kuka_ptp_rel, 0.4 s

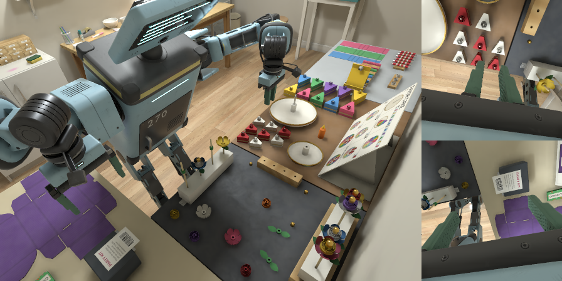R joints 29 108 24 122 -56 100 -139, 322 -383 367, 2 7 -100, -3 -100 -7, 110. L joints 129 67 -90 128 -76 98 -118, 376 292 249, 0 1 -100, 0 -100 -1, 24. Torso joints 434. Base. Camera 760 -457 819, -51 53 -68, 76 64 -7

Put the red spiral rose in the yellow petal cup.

R: PTP_REL {A1 7.77, A2 -4.63, A3 -6.11, A4 -1.78, A5 1.70, A6 -1.67, A7 -0.02}
L: PTP_REL {A1 -0.08, A2 0.01, A3 -0.04, A4 -0.02, A5 -0.06, A6 -0.05, A7 -0.04}
